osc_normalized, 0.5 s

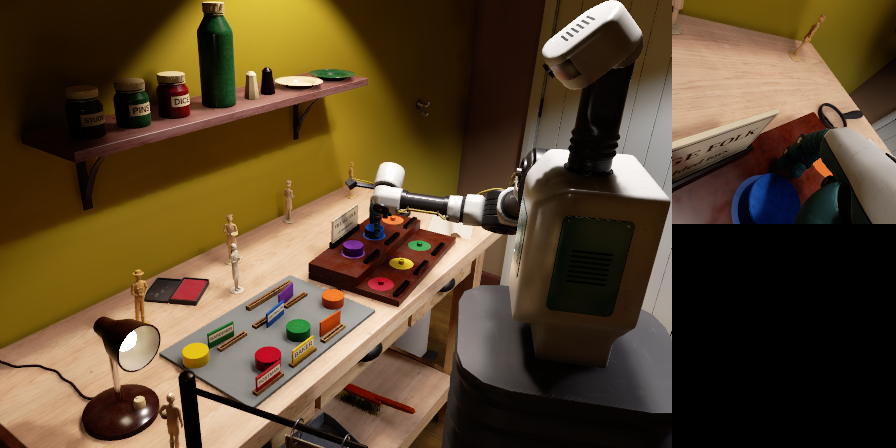R 392 -670 961, 3 -1 -100, 21 -98 2, 67, tips 15 5 124, 24 88 125, 6 88 125, -10 40 65, -22 40 58. Base. Camera 190 878 1684, 18 -89 -42, -98 -21 2

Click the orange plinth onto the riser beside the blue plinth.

[0.079, 0.430, 0.210, -0.008, 0.010, 0.087, -0.40, 0.000, 0.000, 0.000, 0.000, 0.000, 0.000, 0.000, 0.000, 0.000, -0.001, 0.000, 0.008, 0.000, 0.000, 0.000, 0.000, 0.000, 0.000]
